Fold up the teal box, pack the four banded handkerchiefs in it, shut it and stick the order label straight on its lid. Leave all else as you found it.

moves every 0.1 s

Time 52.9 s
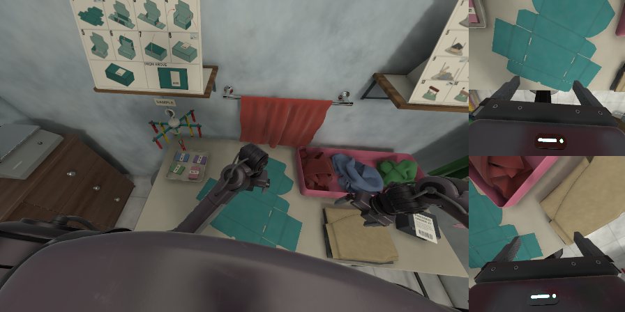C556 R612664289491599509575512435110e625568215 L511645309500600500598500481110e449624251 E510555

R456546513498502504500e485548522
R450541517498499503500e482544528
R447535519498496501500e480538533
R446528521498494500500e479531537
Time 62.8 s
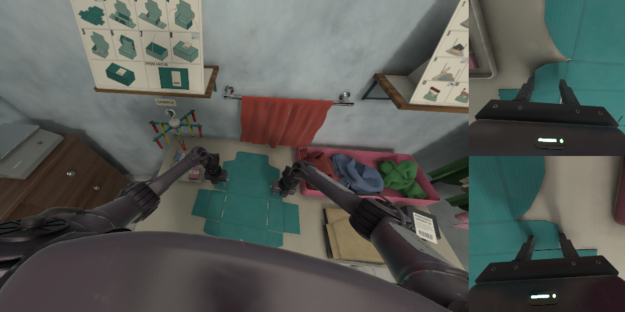C556 R560711327497600500598503482050e585600268 L477705342508600498598492482051e429611284 E510555

L520475496499500494500
L526476495499501491500
L530482494498500490500
L535490493498500491500
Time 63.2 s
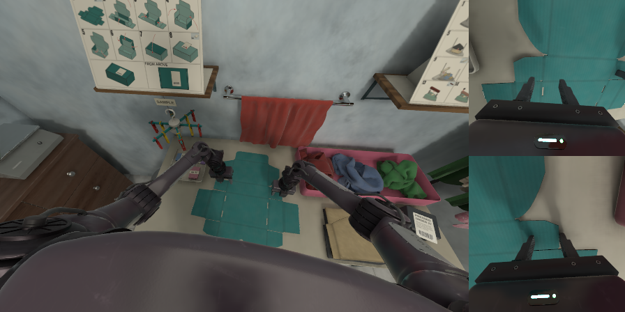C556 R559711327497600501598503482050e585601268 L489695340521598496596479482050e429612283 E510555

L541503492498500492500
L541513492499500493500
L529522494
R498503498 L513526497501500500500
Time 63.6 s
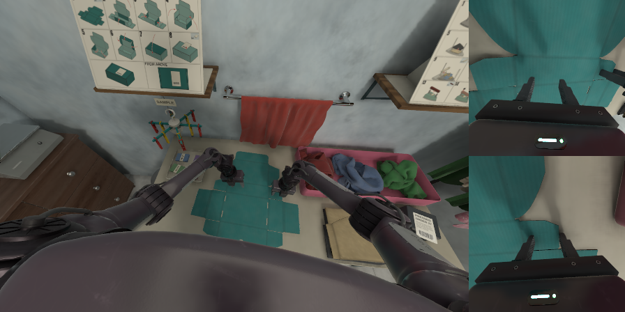C556 R559711327497600501598503482050e585601268 L504702337528596494594472482050e438613283 E510555

R498502498500500502500 L503525499501500503500
R497499499501500505500 L500520499501500504500
R497497499501500504500 L499510499
R496494499
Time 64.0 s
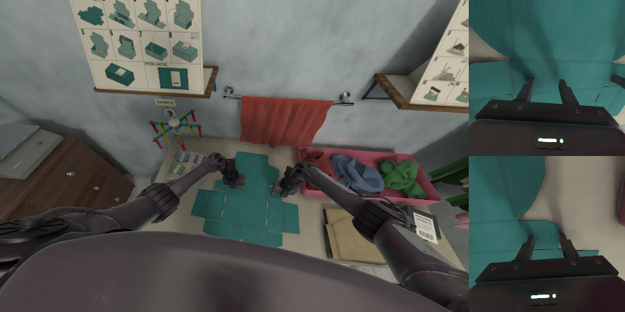C556 R558710327492600501598508482051e586600267 L504708337524597495595476482049e442612284 E510555

R496489499
R494485500500500501500
R491480501500500502500
R486476502501500503500
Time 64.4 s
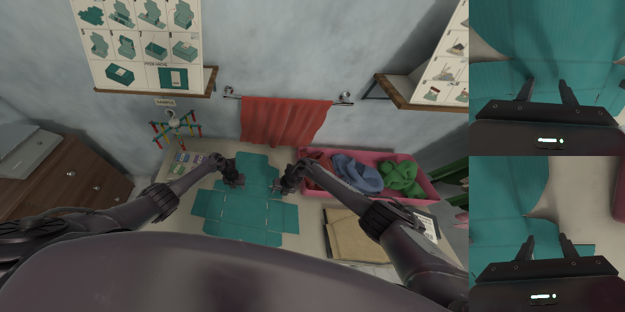C556 R557703327491600501598509482051e590599266 L504708337523597496595476482050e442612284 E510555

R480474503501500506500
R474476503502500509500 L500502498
R465483505502500510500
R458492506502500510500
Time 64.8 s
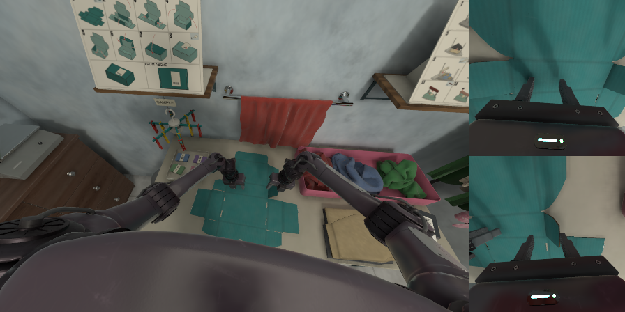C556 R547693330482598504597519481053e592598266 L503709338523597496596477482050e442612285 E510555

R449506508502500511500
R448523508501499510500 L500499499499500499500
R510502500499500498500 L498501503500500500500 B500500500
L499501505
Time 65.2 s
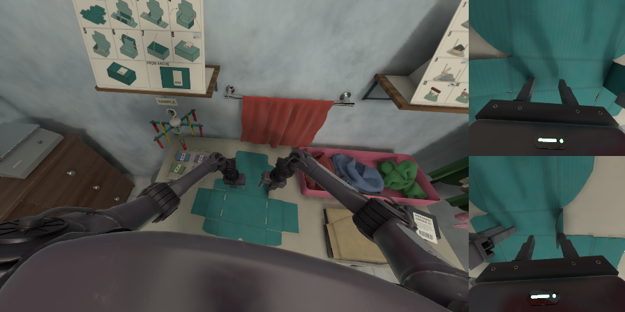C556 R544691331480598504596520481050e589600267 L505708337523597496595476482049e445612284 E510555

hold
hold
hold
hold
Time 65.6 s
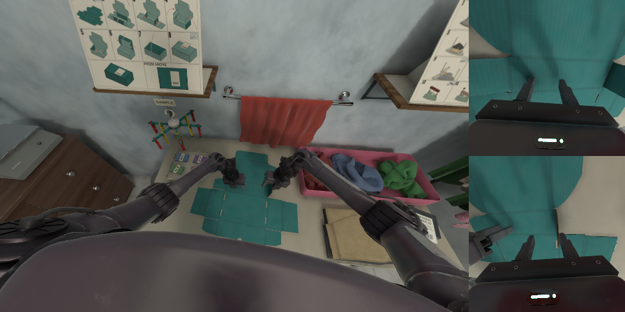C556 R542691330479598504596522482050e590599265 L504708337523597497596477482049e442612284 E510555

hold
hold
R493504501501500501500 L499503498
R485507503501500503500 L499506498
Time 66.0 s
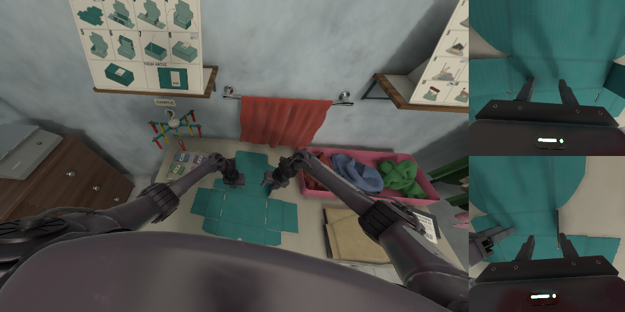C556 R541692331478597505596523482050e590599265 L504709337523597497596477482049e442612284 E510555

R479508504501500504500
R478509505501500504500
R480512504501500503500
R483515502501500502500 L497504498
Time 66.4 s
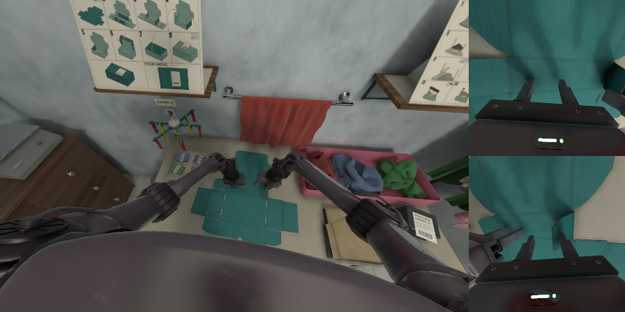C556 R532697333472596506594528482050e584602268 L504709338522597497596477482049e443612285 E510555

R488519501 L491497501499500500500
R492522501500500499500 L481489504499500501500
R495522500499500497500 L468487508500500504500
R497519499499500496500 L460489507501500505500
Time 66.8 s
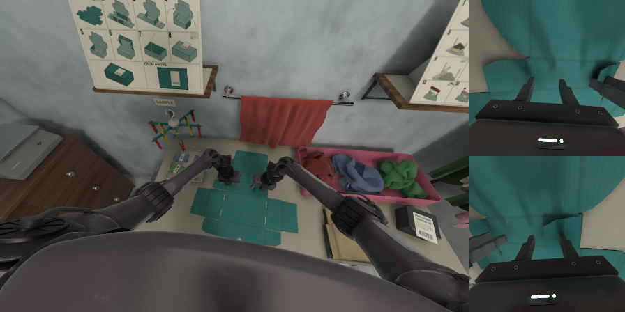C556 R528707333474597505595526482050e575603269 L494705340518598496597482482050e438612284 E510555

R500511498500500497500 L455493507501500505500
L455497506501500505500
L459502508501500504500
R501505498 L464507508
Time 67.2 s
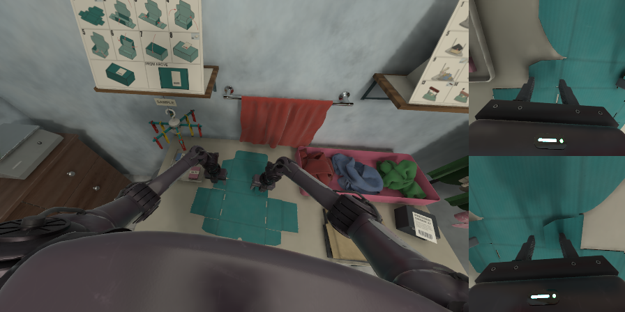C556 R529708334477597505596524482049e573603272 L478704343512599498597487481050e429611284 E510555

L478511504500500501500
L495513501
L508509498500500501500
L513502497
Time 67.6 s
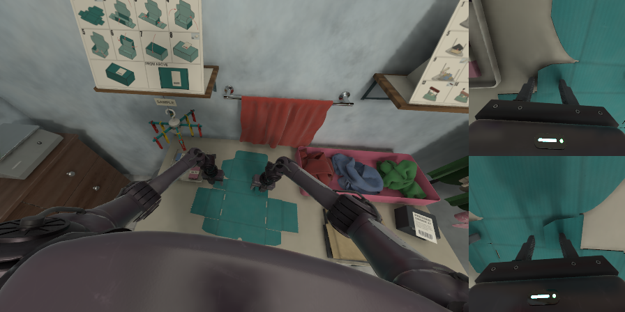C556 R529708334477597505596523482049e573603272 L473709344511599498598488481050e430610285 E510555

L511495497501500502500
L507488498
L511482497500501499500
L515477497499501497500
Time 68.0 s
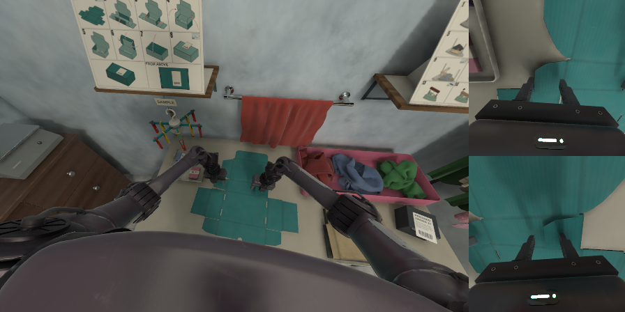C556 R529708334477597505596523482050e574603272 L477704344510600498598490481051e430611284 E510555

L520475496499500494500
L526477495498500491500
L532483493498500490500
L536490493498500491500e510500501
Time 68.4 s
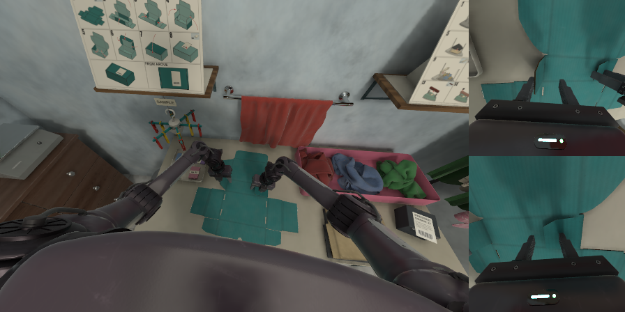C556 R529708334477597505596523482049e573603272 L488695342521598496596478482050e430612284 E510555

L535498492499500492500
L531504494499500494500
L525510494499500496500
L519514496
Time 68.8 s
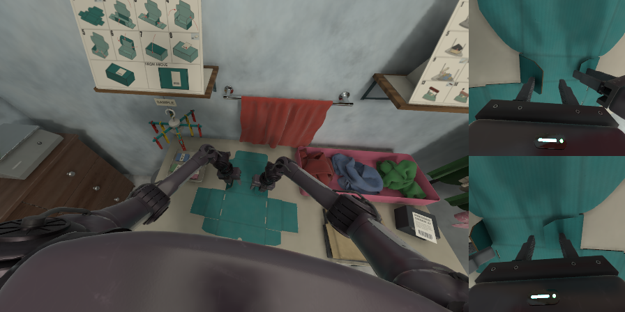C556 R529708334477597505596523482049e573603272 L499697339528596494594471482050e436612284 E510555

L512519497
L508523498500500501500
L503523499501500503500
L501519499501500504500
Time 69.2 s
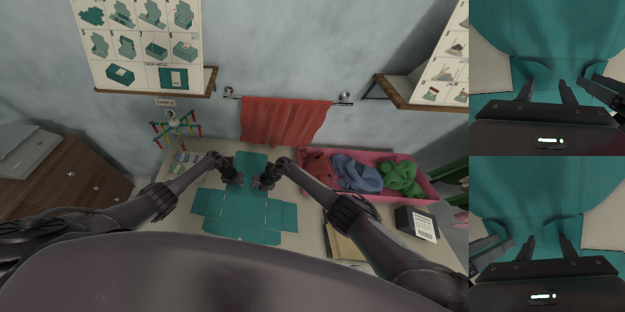C556 R529708334477597505596523482049e573603272 L503707339526596495595473482049e442612285 E510555

L499511500
R501502498 L498505500500500501500
R506489497499500499500 L495491501500500501500
R512473496499500496500e523493498 L488475502501500503500
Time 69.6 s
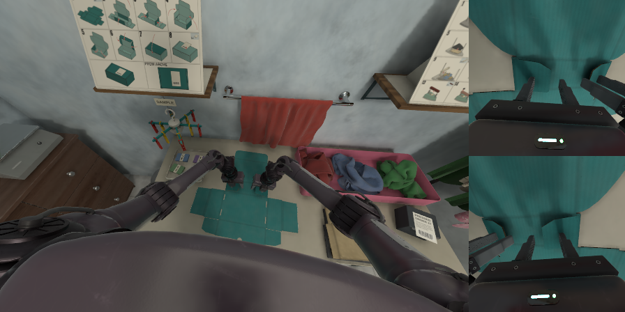C556 R530705333479598504596522482050e574603270 L502705339522597495596477482050e442612284 E510555

R518465495499500494500e525489499 L480467502502500506500
R523469493499500493500e520489500 L475470501502500508500
R528480492499500492500 L471480503501500507500
R529491490499500493500 L470491502501500506500
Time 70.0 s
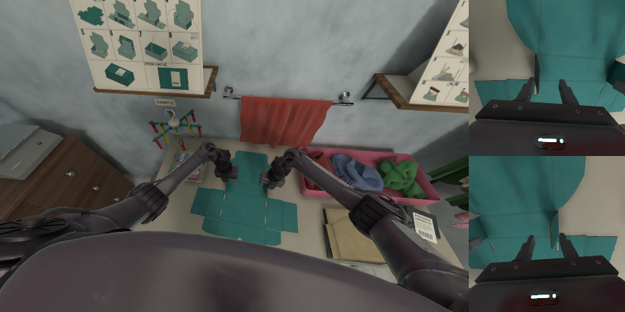C556 R541694331490599503598511482050e585599269 L491694341512599498597488481050e435612284 E510555

R521500476499500496500 L471500485501500504500
R511505458 L475504465
R506506448 L476506454
R506506447 L476506452
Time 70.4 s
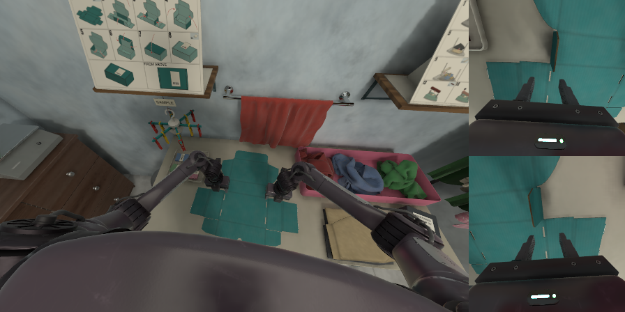C556 R546695313492600502598509482050e595601258 L479696325510600499598490481050e423615273 E510555

R506507449 L476507454
R506507451e521496472 L476507457e469496473
R506507451 L476507457
R506508451 L476508456
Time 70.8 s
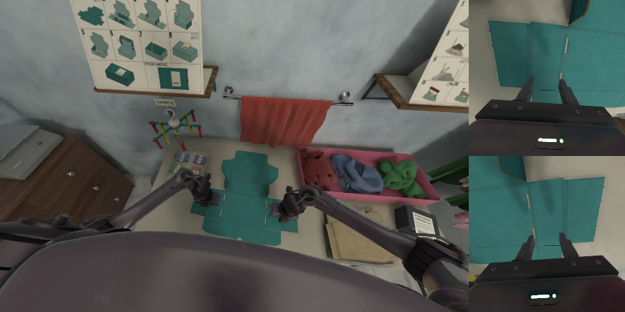C556 R549698294492600502598509481050e605599244 L470699309510600499598490481050e408614259 E510555

R503513451 L479513456
R501518455 L483518459
R499520467 L490520468
R498518479 L495518479
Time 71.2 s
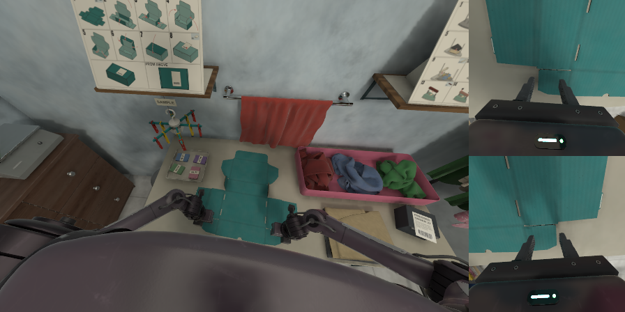C556 R549706276492600502598509482050e609599235 L463707292510599498598490481050e398609250 E510555

R498511490 L497511490
hold
L500500500
hold
R500500499 L500500499
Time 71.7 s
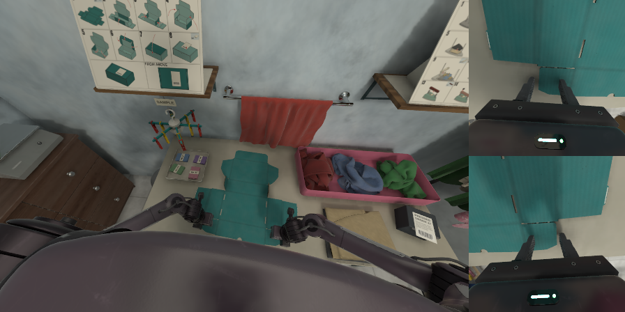C556 R549708274492600502598509482050e609599233 L462709290510599498598490481050e397609248 E510555

R500505500 L501504500
R500509500 L503508501
R496507500 L506506500
R492502501 L508502498
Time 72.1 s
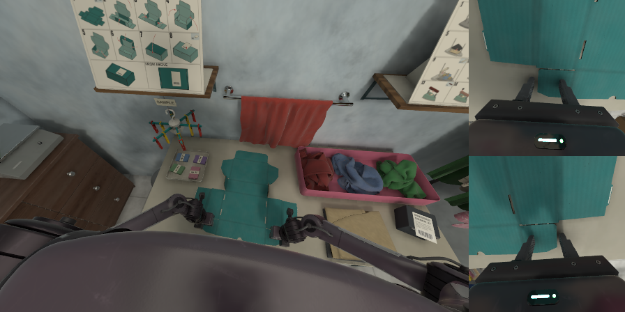C556 R549711274492600502598508482051e607601234 L463711291509600498598491482051e399610249 E510555

R493503501499500497500 L509500498
R496504501499500495500e491506510 L507496498
R499504501500500497500 L506491498
L508485498
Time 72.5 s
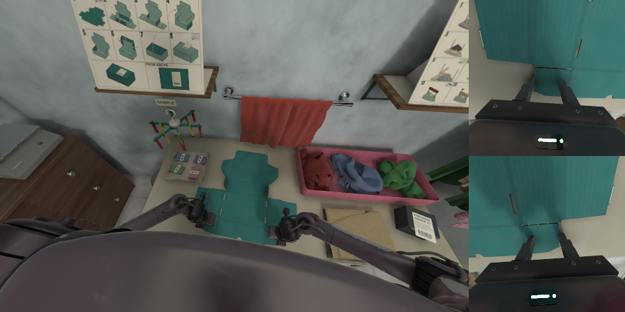C556 R548711274497600501598503482051e605602236 L465709290508600498598491481051e400610249 E510555

L512480498
L516476497499500496500
L523475495499500493500
L528477494498500490500
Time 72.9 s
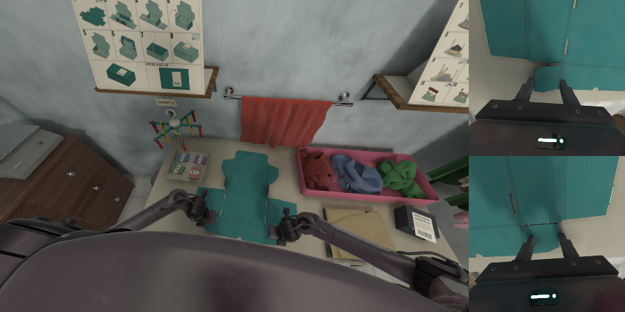C556 R548711275497600501598503482050e606602237 L467701290510599498598490482053e400610248 E510555

L537483492498501488507e505505500
L544492491498501487500e509507500
L547503491498501487500
L543515491498501488500
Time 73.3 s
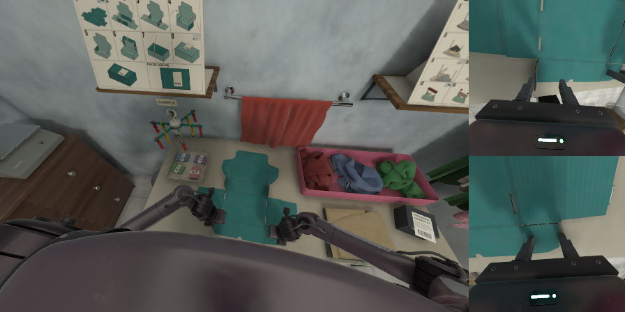C556 R548712276497600501598503481050e606603238 L483691289522597496596477482048e404613250 E510555

L528526494498501492500
L514529497
L511520499500500497500
R499503500 L508521497501500500500
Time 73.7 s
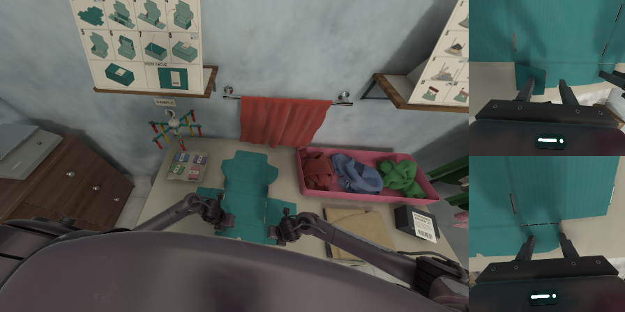C556 R547711274496600501598504482051e605602236 L492701286528596494594471482050e409616248 E510555

R499501500501500502500 L505521497501500502500
R498499500501500505500 L502519498501500503500
R498497500 L499511500
R497495500 L499508499
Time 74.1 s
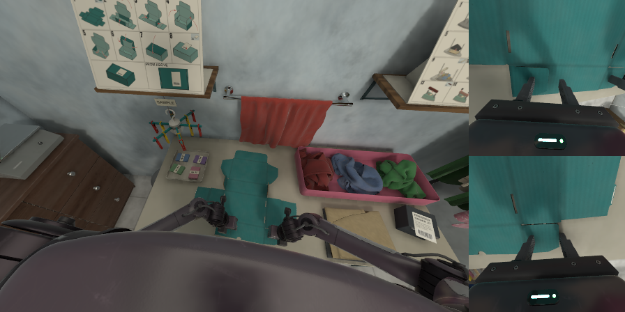C556 R547711275492600502598508482051e606601236 L493708286524597496595475482049e412618249 E510555

R497490501
R495485501500500501500
R491480502501500502500
R487476502501500503500
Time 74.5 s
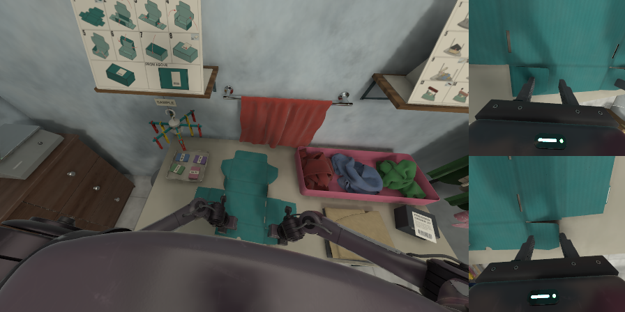C556 R545705275491600502598509482052e608600235 L493708286523597496595476482049e412618249 E510555

R481474503501500506500
R475476505502500509500
R466483506502500510500
R459490508502500510500
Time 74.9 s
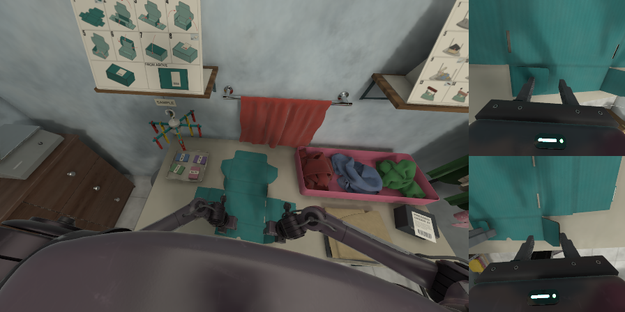C556 R539696277484599504597516482053e609599235 L493708286523597496595476482049e412618249 E510555

R455501508502500510500e487512507
R459513507502500509500e485514507
R473525505501500506500
R487530503500500504500 L498505499
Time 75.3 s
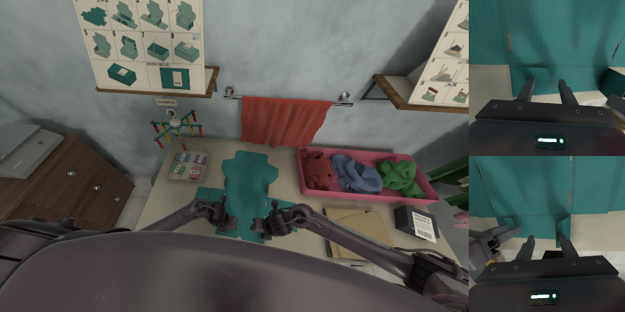C556 R524696280475597505595526482050e604604239 L494707286524597496595475481048e413618249 E510555

R488522503501500503500 L494491500500500501500
R492521501501500500500 L489475501501500503527
R494521499500500497500 L487467501501500505500
R497519498500500496500 L484470501501500508540
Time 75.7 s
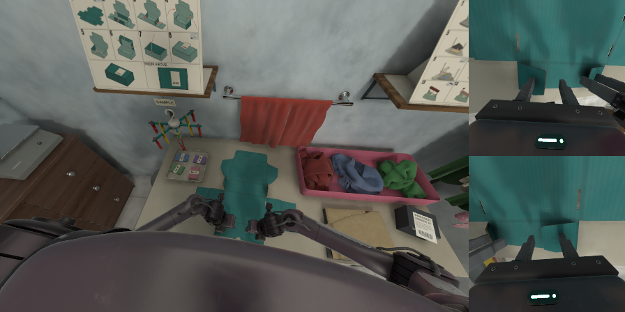C556 R519705280473596505595527482050e597608239 L490700285521598496596479482050e410617246 E510555

R500511498 L479481503502500510500
R502503498500500499500 L474492505502502511540e500499505
R506489498499500498500 L479500504502513508528
R511473497499500497526 L488502501502525503500
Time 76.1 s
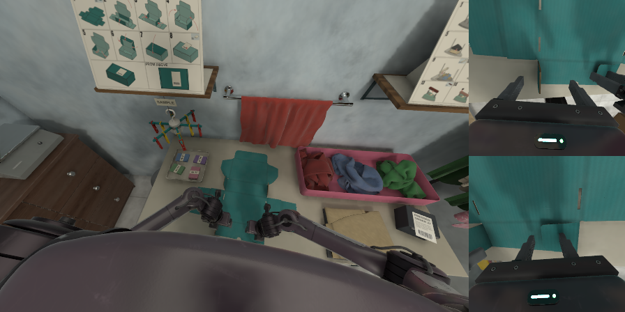C556 R519708280478597505596523482050e597609240 L481694287506600499597493478094e409616249 E510555

R513466498499500495500e511491503 L492503498501531501500
R514469496499500492540 L493503498501532501500
R520481496498500489500 L493504499501532501500
R525491495498498488540 L494505499500531501490
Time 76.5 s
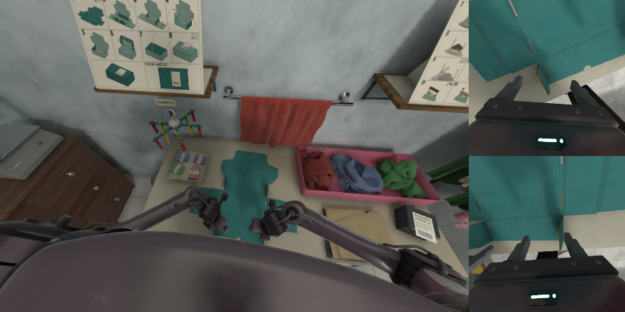C556 R527694278489599503598511482078e600606240 L477696287503600498573497432100e405613256 E510555

R518488496499486491532 L496506499500531500500
R507481498500473494500 L498506499501531500500
R496484500500467496500 L498506500501531501500
R489491501500466498500 L499507499501531501500
